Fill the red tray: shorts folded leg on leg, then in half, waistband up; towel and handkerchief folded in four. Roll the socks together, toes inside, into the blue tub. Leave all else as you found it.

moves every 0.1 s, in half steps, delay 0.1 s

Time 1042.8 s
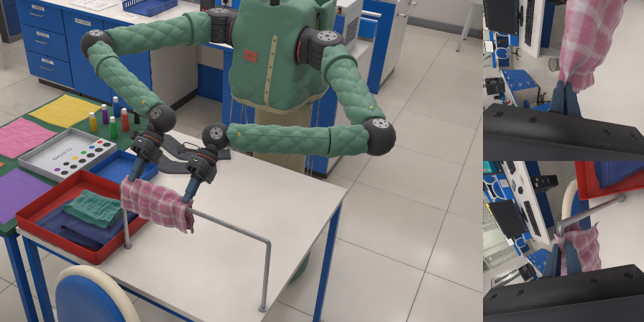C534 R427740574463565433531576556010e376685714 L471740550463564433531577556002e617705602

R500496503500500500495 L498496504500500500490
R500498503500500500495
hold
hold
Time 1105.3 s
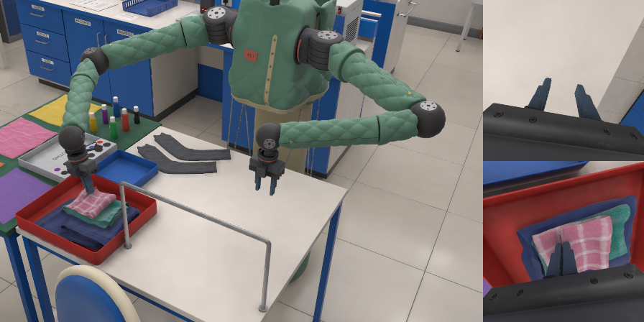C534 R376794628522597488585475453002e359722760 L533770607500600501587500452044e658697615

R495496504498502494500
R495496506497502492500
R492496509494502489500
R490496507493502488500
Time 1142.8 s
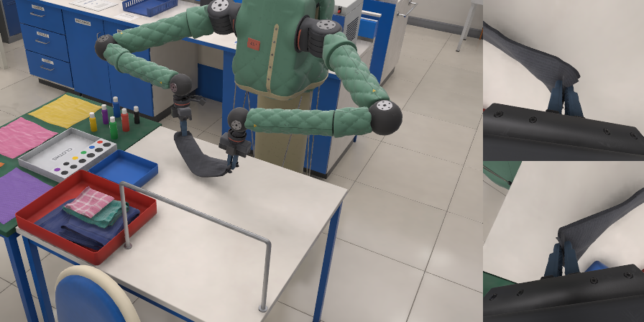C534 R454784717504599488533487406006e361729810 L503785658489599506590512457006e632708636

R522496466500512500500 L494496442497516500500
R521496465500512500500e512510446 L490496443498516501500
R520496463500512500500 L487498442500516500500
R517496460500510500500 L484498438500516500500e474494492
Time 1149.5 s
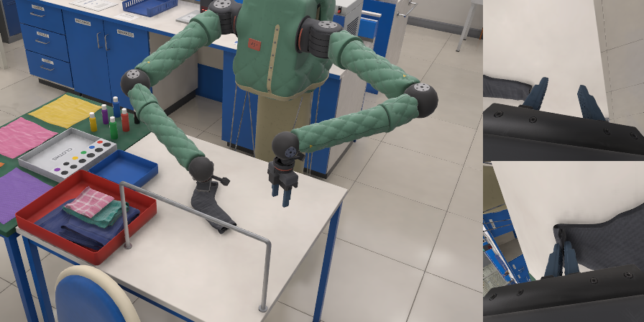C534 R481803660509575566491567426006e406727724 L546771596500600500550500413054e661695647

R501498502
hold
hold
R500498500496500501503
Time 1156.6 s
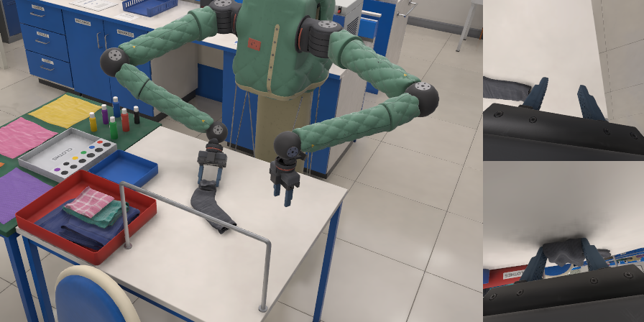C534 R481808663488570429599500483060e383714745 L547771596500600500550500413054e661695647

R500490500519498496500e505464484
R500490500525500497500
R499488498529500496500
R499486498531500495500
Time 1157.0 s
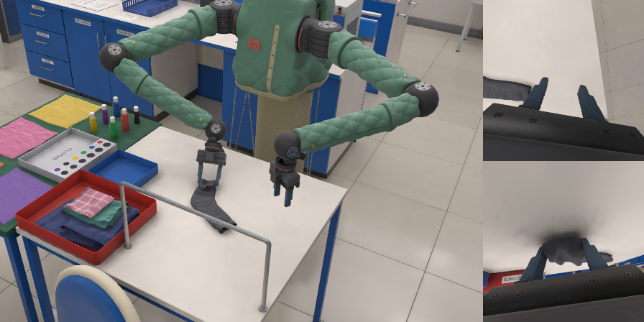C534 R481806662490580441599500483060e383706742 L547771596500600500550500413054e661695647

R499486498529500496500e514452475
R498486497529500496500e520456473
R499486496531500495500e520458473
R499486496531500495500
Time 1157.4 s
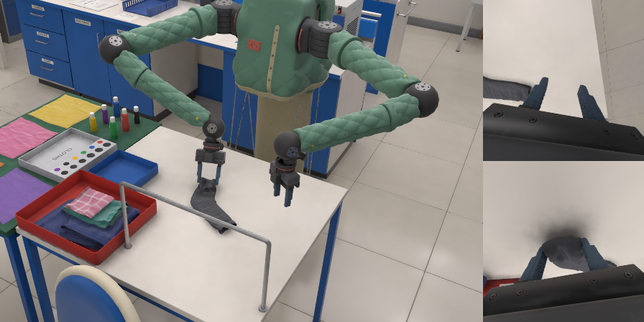C534 R480803661493592460599500483060e386695737 L547771596500600500550500413054e661694647

R499490496531498495500
R498482491529498496500
R497488492529500496500
R498490494531500495500
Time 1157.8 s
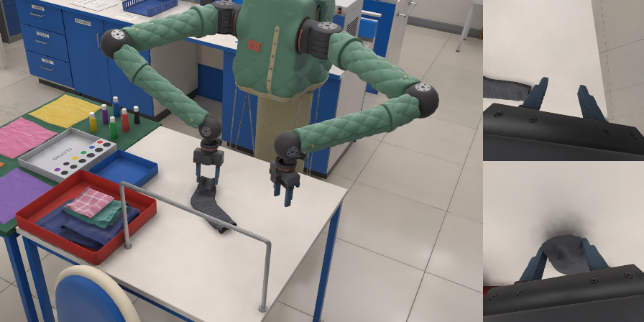C534 R480801659497598481599500484060e389691733 L547771596500600500550500413054e661696647

R497490492531500495500e524500472
R497490492532500496500e529506469
R498490491529500496500
R500494493529498496500
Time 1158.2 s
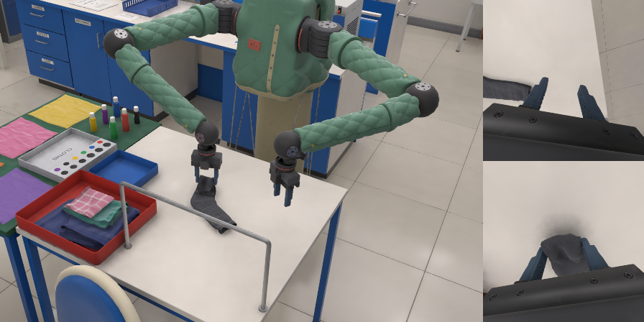C534 R480800657501600505599500484060e393690729 L547771596500600500550500413054e661695647

R498492491529498496500
R498494491529500496500
R497492492529500496500
R498494491529500496500e543528463
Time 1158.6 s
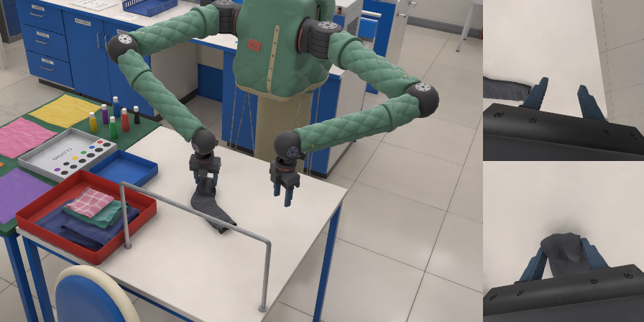C534 R480799654504596526599500485060e398695724 L547771596500600500550500413054e661695647

R498496491529500496500
R498496491529498496500
R497500492529498496500
R497500490529500496500
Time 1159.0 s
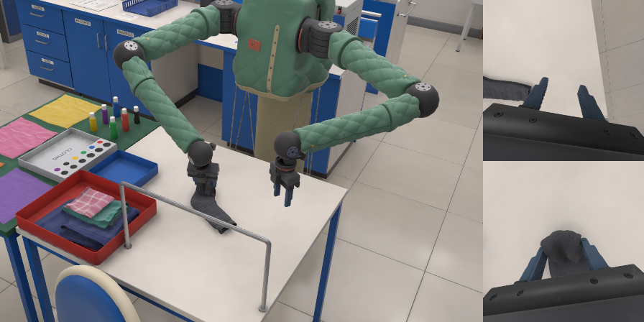C534 R479798652507588547599500486060e406700718 L547771596500600500550500413054e661695647

R497502490530500497500
R498502491530498497500
R498506491529498496500e566544461
R498506491529500496500
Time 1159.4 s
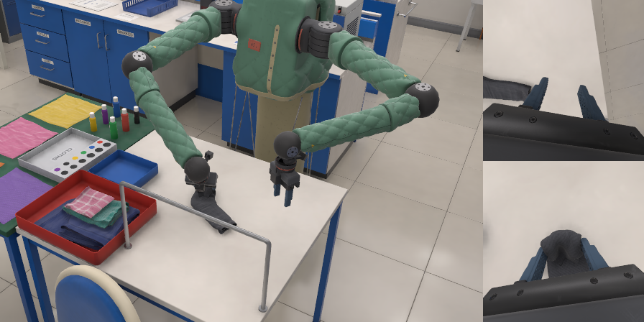C534 R479800649509575566599500486060e415707712 L547771596500600500550500413054e661695647

R498506494529500496500
R496508495526498498500
R496508495522498499500
R499506496516498498500
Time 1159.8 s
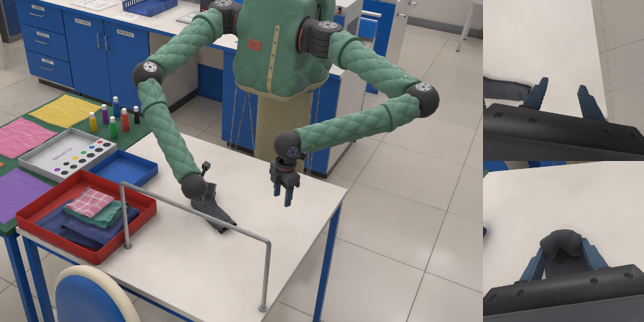C534 R479802647511559580599500486060e425715708 L547771596500600500550500413054e661695647

R499504498512500499500
hold
hold
R498498504
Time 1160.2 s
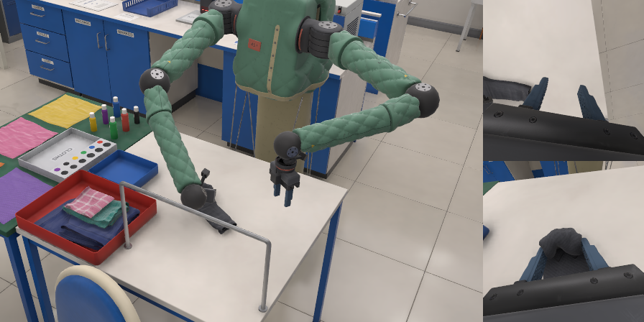C534 R479803646512553584599500486060e428718707 L547771596500600500550500413054e661695647

hold
hold
hold
R501494504496500501500
R499490506490500500500
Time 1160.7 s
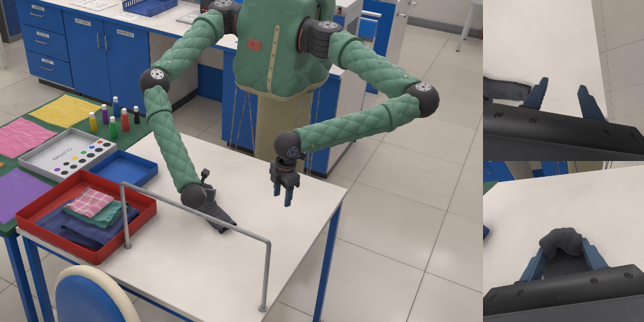C534 R479803646511554583599500486060e427717707 L547771596500600500550500413054e661695647

R499484508484500502500
R500482510478500504500e480472507
R501480512472500503500e471464511
R500482513468500504500e467464512
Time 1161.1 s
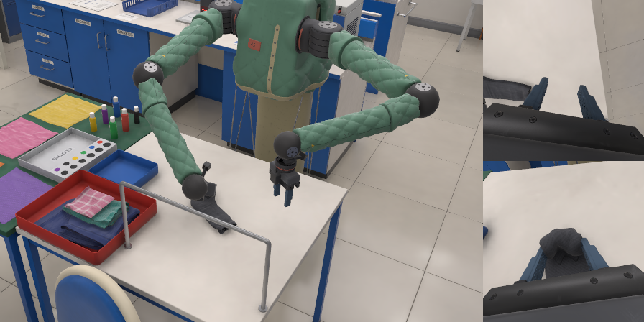C534 R479800648510567574599500487060e419709710 L547771596500600500550500413054e661694647

R501488514468500504500e464472519
R502490513468500504500e467472519
R500492513468500504500 L500496503
R501494514468502504500
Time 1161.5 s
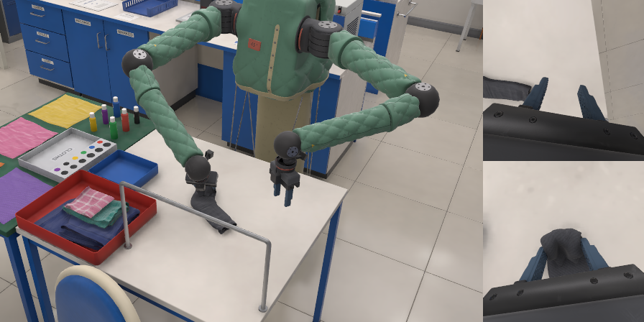C534 R479798650507583556599500487060e409700716 L547771596500600500550500413054e661695647

R502494516468502504500
R501494514465500503500
R502494516465500503500
R502496516468500504500e475478521
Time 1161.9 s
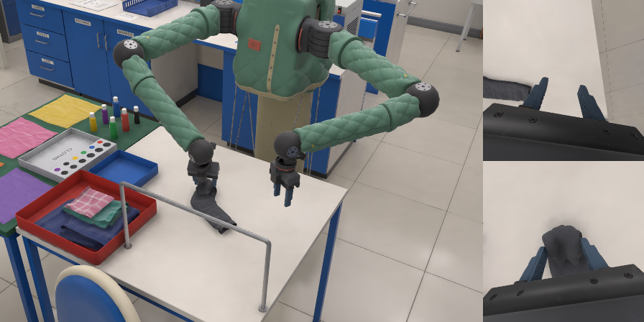C534 R480798653505594534599500486060e400694723 L547771596500600500550500413054e661695647

R501496514468502504500e479480518
R501498514468502504500e479482518
R500502517468500504500
R501500514468500504500
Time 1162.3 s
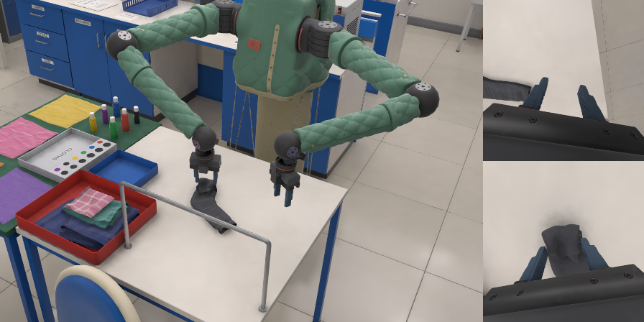C534 R480798656502599510599500486060e395688728 L547771596500600500550500413054e661695647

R500506517466500505500
R502506516466500505500
R501508514468502504500
R501508514468502504500e492506509
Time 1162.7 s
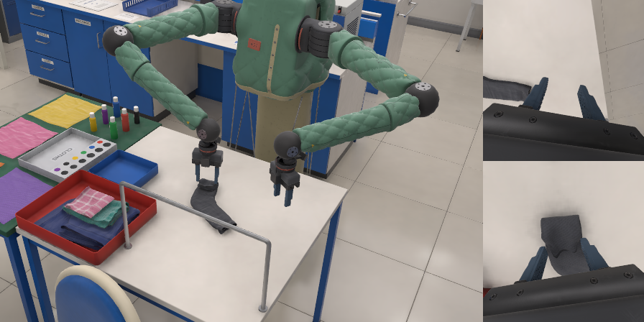C534 R480800659498599486599500485060e390687732 L547771596500600500550500413054e661695647

R501510514468500504500e492512509
R501510512466500505500
R500512513466500505500
R500510510466500505500
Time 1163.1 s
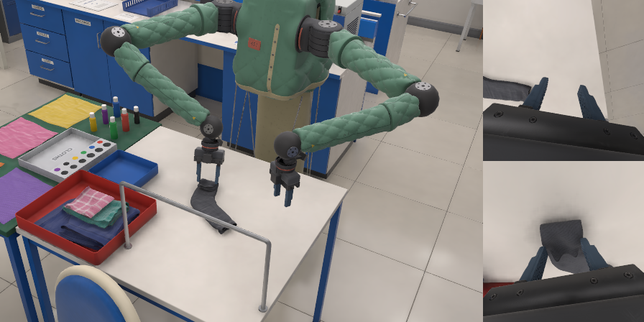C534 R481802661494593463599500485060e387690736 L547771596500600500550500413054e661694647

R501514512468500504500
R501514512466500505500e492556513
R500514510466502505500e496554511
R502512509468502504511
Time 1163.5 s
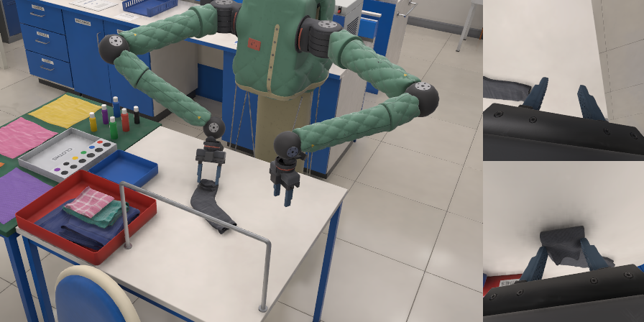C534 R481806663491581442599500484060e384701740 L547771596500600500550500413054e661695647

R502504506472500503500
R500504507478500504535
R498500504485500504500
R498500504494500502510
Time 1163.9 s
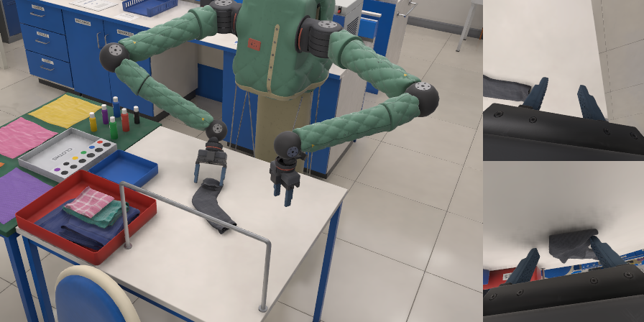C534 R481807663489570429599499484095e383710743 L547771596500600500550500413054e661695647

R501498512498500501500
R503494525498498501500
R504490539498498501500e495498506
R503486545e495496506
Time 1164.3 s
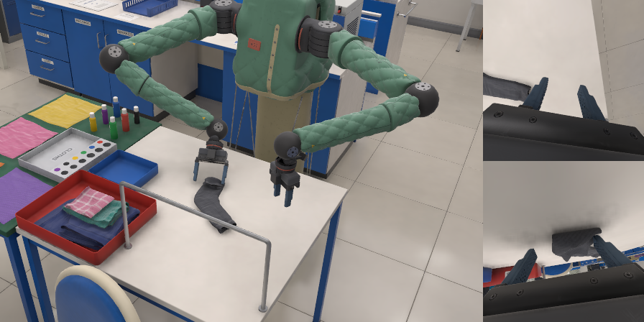C534 R482806668489569428599499485101e382711745 L547771596500600500550500413054e661695647

R504486542e495498506
R504490532498500501503e495504506
R502492519
R500496507
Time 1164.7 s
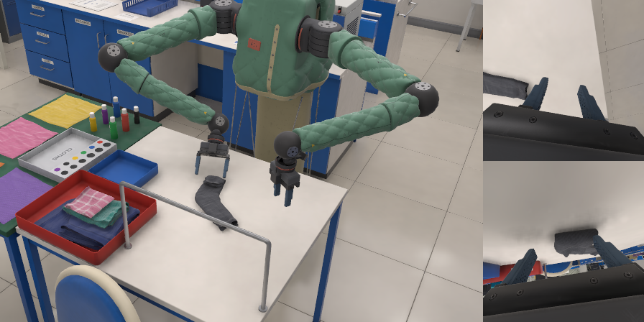C534 R482804674489568427599500485105e381711746 L547771596500600500550500413054e661695647

hold
hold
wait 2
R501496504 L489498508500502500500
R503496508 L475500516503506500500
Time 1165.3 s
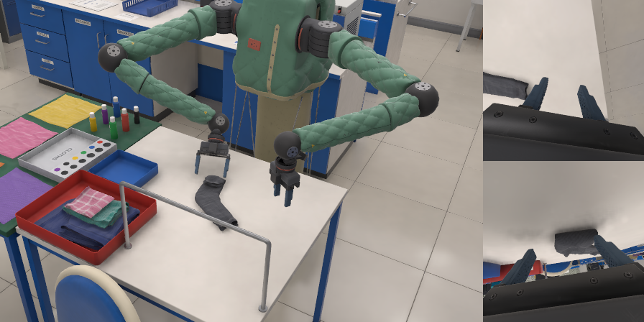C534 R483804674489568427599500485104e381711746 L547771596500600500550500413054e661695647

R504494512 L459502525507510500500
R506492515500502500500 L447502532510512497500
R507490520 L435506540512516496500e431508467
R510492520500504500500 L429510548513520498497e429510468
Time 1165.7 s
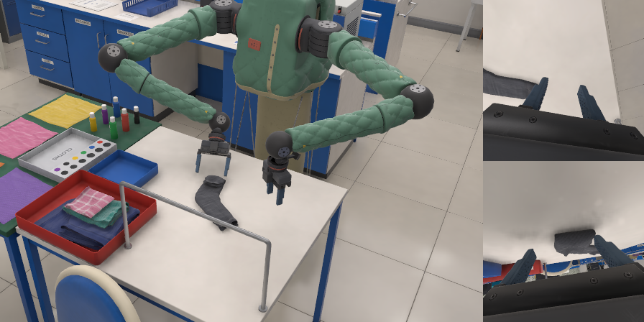C534 R484803677488568428599500484104e381712746 L537772602502600506543505410054e652696642

R509492518e506500491 L427510549514520499500e426514470
R510492520500502500500 L427512552514520499500
R509490518500502500500 L431512551513520498500
R510494520500504500500 L429514552513520498500
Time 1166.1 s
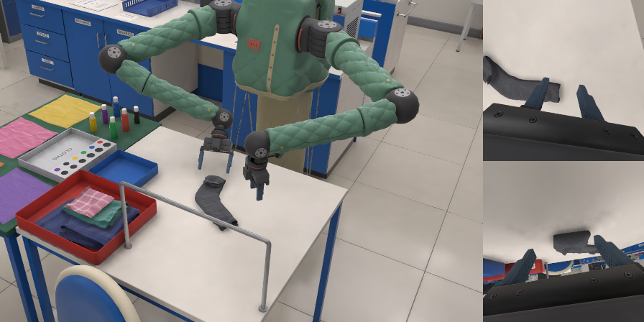C534 R486801680487568428598500482104e382712745 L522775612504599516529514405051e638699637

R509496518500504500500 L431514551514520499500e422520478
R508498517500504500500 L434516552516520501497e419522481
R509498516500504500500 L432516553517522502500e418528484
R512498516500504500500 L428518558520524503500e415534486
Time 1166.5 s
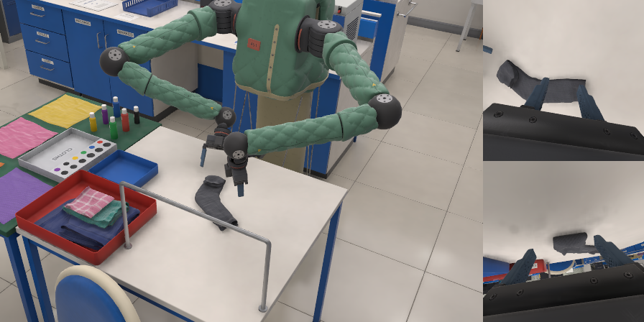C534 R488801683485568429598500479104e383715744 L508779623508596526515524404048e623702633

R512498516500506500500 L427520559521524505500e414536489
R512498513500506500500 L426520562519524506500
R513500510500506500500 L432520563519524506500
R511500512500506500500e512510489 L439522562518524504497
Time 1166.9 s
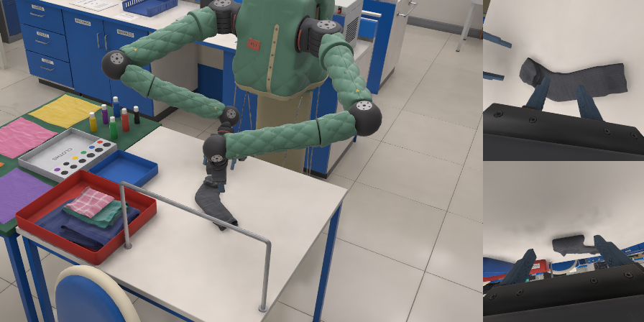C534 R490801686482568429597500475104e386718742 L492784635511592538496539408048e607710632

R514500512500506500500e510508487 L447528559518524504500
R513500510500506500500 L456530558519524506496
R512500509500506500500 L472534553519522506500
R509500508500504500500 L487536547517518502500e459538508
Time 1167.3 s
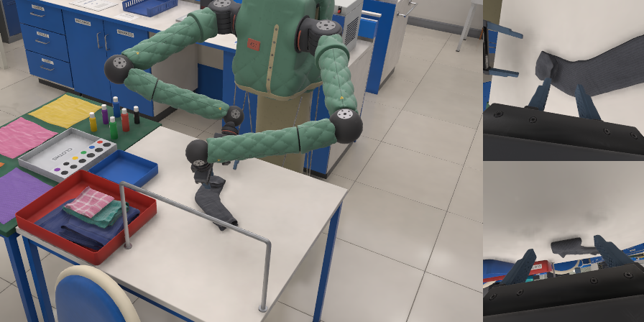C534 R493802688479569430596500471104e389721739 L482791647516586549479551417044e596718633

R509500508500504500500 L501542544511512502500e473534507
R508500507500504500500 L509542538506504501500
R506500505500504500500 L512538533503500500497
R504500505 L509526523500498500497
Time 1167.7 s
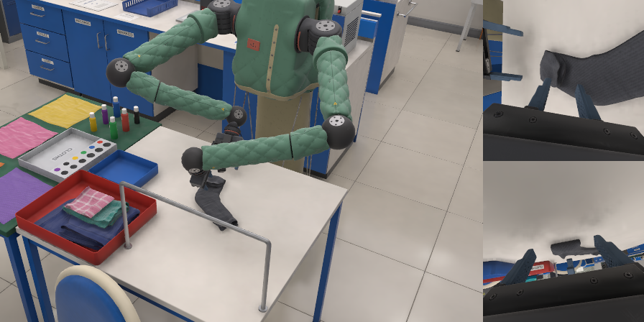C534 R495802689477569431595500468104e391723738 L482800656519582554473557422041e594724634

hold
L502502506
hold
hold
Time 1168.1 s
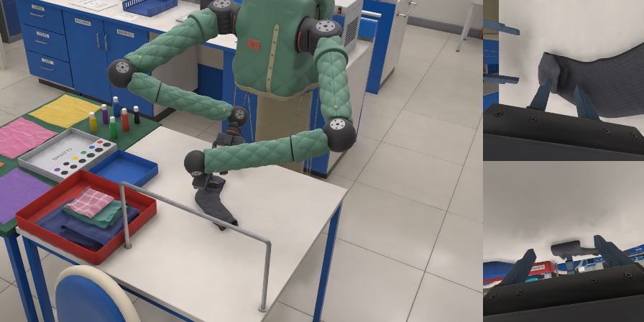C534 R495803689476569431594500467104e391724738 L483803658519582554473557422041e595725635

L502498506
L503498510502502499497
L505498514
L505498514
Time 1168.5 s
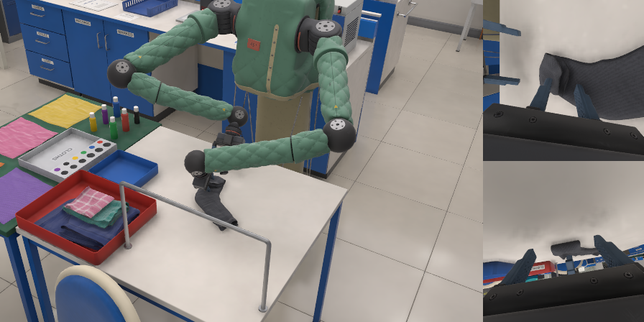C534 R495803689476569431595500467104e391724738 L484803660519582554473558423038e595725635

L504498512500500500495
L504500512500500500483
L504502512
L503504510500500500479
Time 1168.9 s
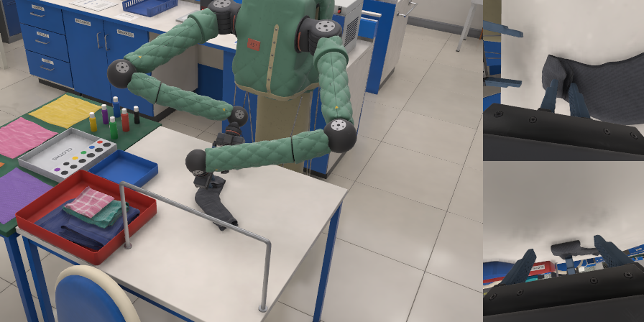C534 R495803689476569431595500467104e391724738 L484804662519582554473558423021e596726635

L502504506
L500506500
hold
hold
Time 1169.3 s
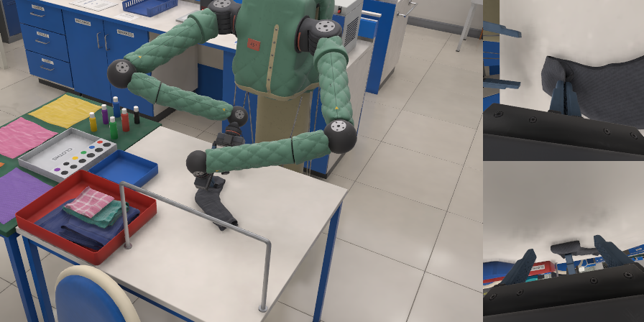C534 R495803689476569431595500467104e391724738 L485805662519582554473558423003e596727635

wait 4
L500498503
hold
hold
L501494504
L502490509502500499500
L502486513
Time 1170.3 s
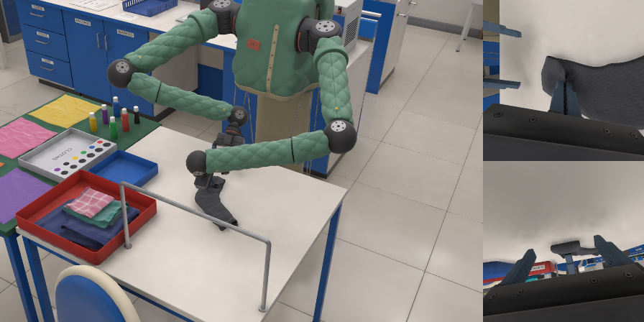C534 R495803689476569431595500467104e391724738 L485805663520581555473558423002e596727635

L505486516504500499500e490498500
L505488521508500497500
L506490525509498496500
L507494527512498496500
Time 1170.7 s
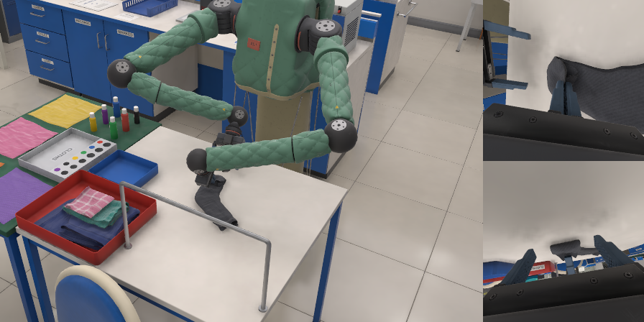C534 R495803689476569431595500467104e391724738 L486803666521578558474562426002e596726635

L510496527512500496500
L509500526512500496500
L507502522510500497500
L505504516506500498500
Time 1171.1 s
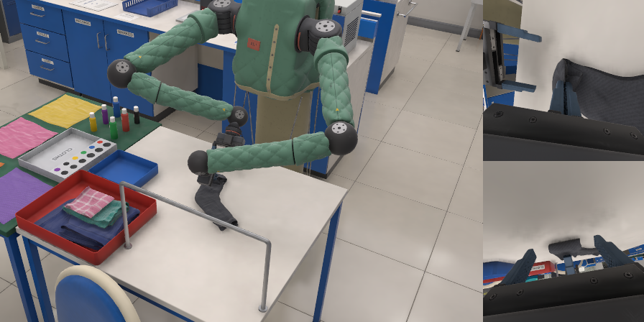C534 R495803689476569431595500467104e391724738 L488803672523572565476569432002e597730636

L501504512503500498500
L500502507
L501498504
hold
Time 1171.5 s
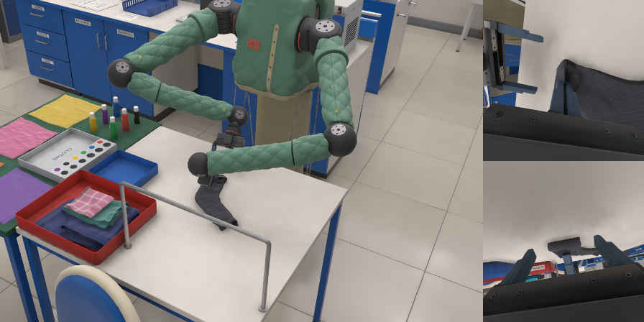C534 R495803689476569431595500467104e391724738 L488804673523571566477570433002e597731636

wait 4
L501500502
hold
hold
hold
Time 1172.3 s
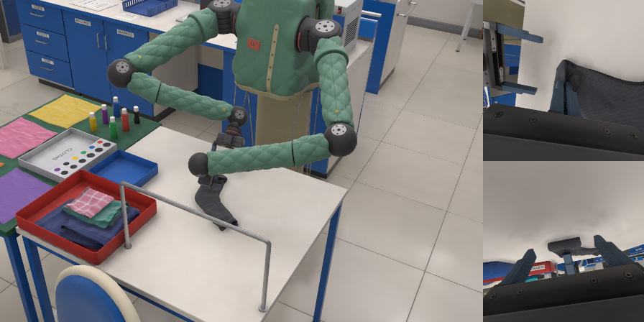C534 R495803689476569431594500467104e391724738 L488804673523571566477570433002e597731636

R499498496498500501500
R497498490497502500500
R492498483497502500500
R491500477496502501497e497492500
R489502471495502504497e502490493
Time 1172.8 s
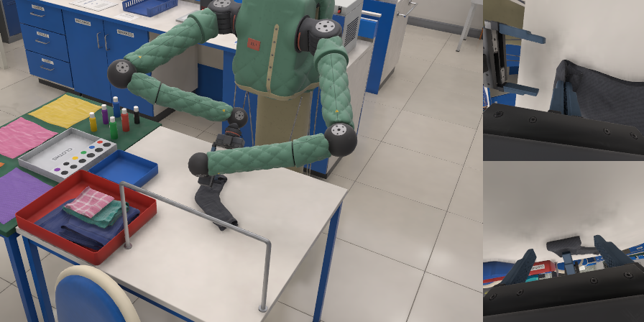C534 R494803686475568430594500466104e391723738 L488804673523571566477570433002e597731636

R488504467495502504500e500496497
R487508465496502501500e498498501
R487508465496502501500
R487512462496502501500
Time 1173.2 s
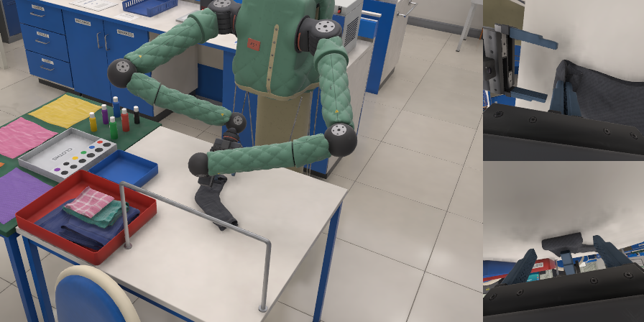C534 R491805678473565429594500465101e391723737 L488804673523571566477570433002e597731636

R488514464496502501482e502504499
R491510474e500502500
R494502489498500501500e500498500
R499500498 L500496503
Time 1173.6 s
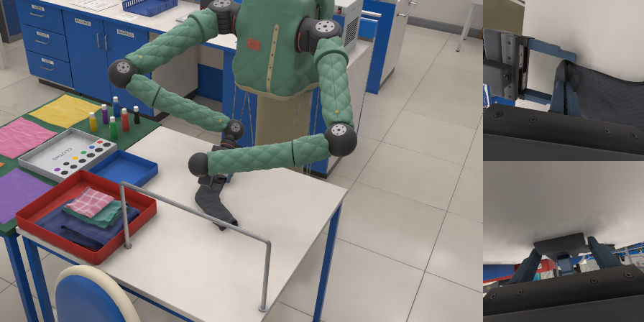C534 R489807672472563428593500464083e392723737 L488804673523571566477570433002e597731636

hold
hold
R500498503500500500484
hold
hold
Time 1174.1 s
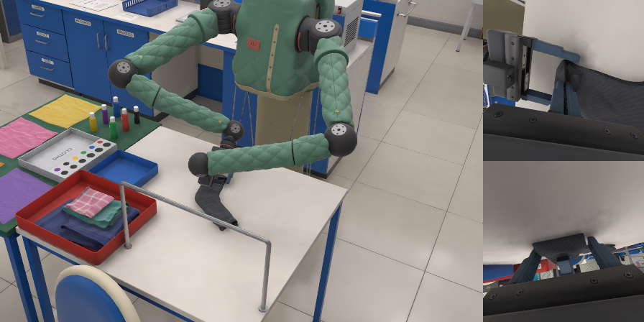C534 R489808671472563427593500464083e392723736 L488804673523571566477570433002e597731636

hold
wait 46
R500496503500500500490
R500496503500500500490
R500496503500500500490
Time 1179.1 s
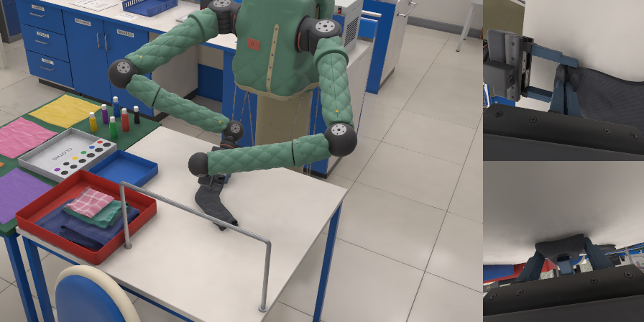C534 R489807672472563428593500464068e392723736 L488804673523571566477570433002e597731636

R501498502499500498490
hold
R500498503498500501510
hold
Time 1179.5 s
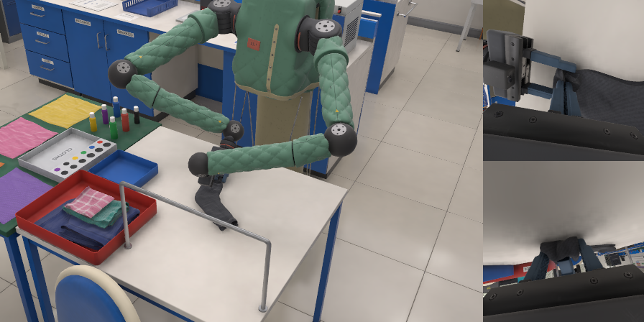C534 R489808671472563427593499464050e392724737 L488804673524571566477570433002e597731636

hold
hold
R501496502500500500497
hold
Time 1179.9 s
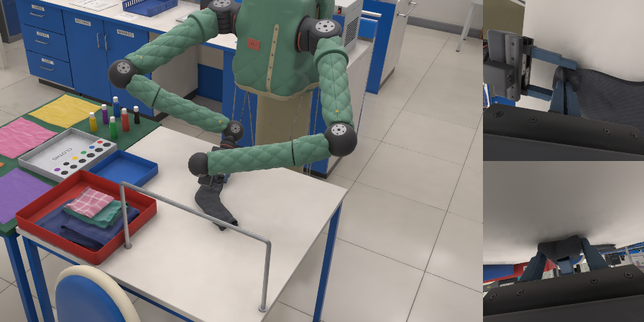C534 R489808672472562427593500464060e392724737 L488804673523571566477570433002e597731636

hold
hold
L501496504500500500510
L500492507500500500520
R500498503500498500503 L500480503498500501500
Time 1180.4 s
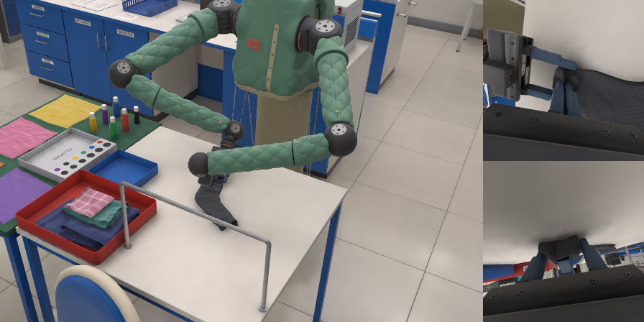C534 R489807671472562427593500464057e392724736 L488804673523571566477570433019e597731636

L498468494495500504513
R500498503500500500500 L495454476490500507500e501472492
R500498503500500500497 L496446461486498511513e512460489
L509444451480496517500
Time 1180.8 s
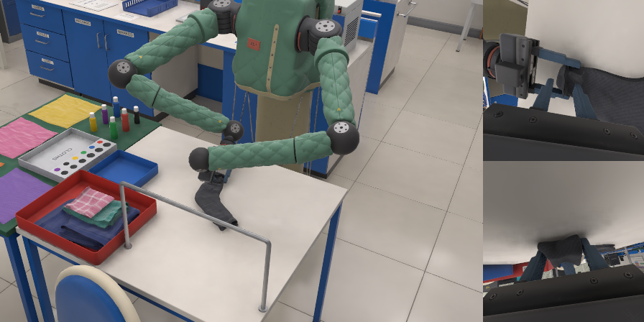C534 R489808672472563427593500464060e392724737 L488797669520575563474566429045e600724635

L526454451475494521513
L539466456475494523500
L544478462478494524508
L547488470482492526500
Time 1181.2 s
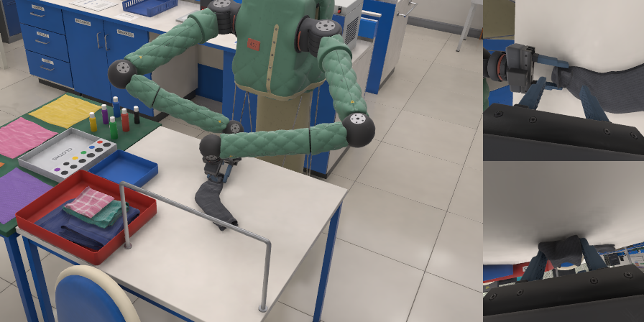C534 R489808672472563427593500465057e392724737 L494788659505587549468548418069e618718635

R498498501500500500503 L548496474484492529509e594494520
L548498477485492531500
L546498478485492531509
R500498503500500500497 L550500480485492531500
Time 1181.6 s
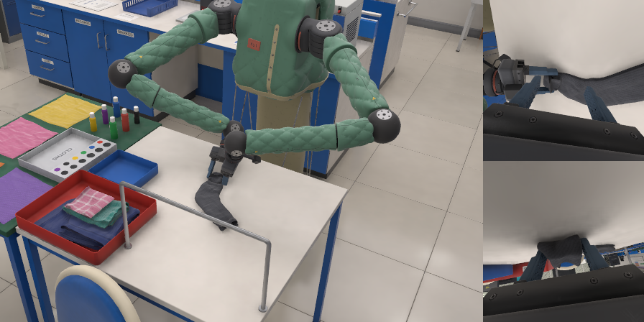C534 R489808671472563427593500465060e392723737 L504788653483591539465531412087e640716640

L551502482484494529508
L553504481484492529500
L552506483487492530506
L549506489487494527500
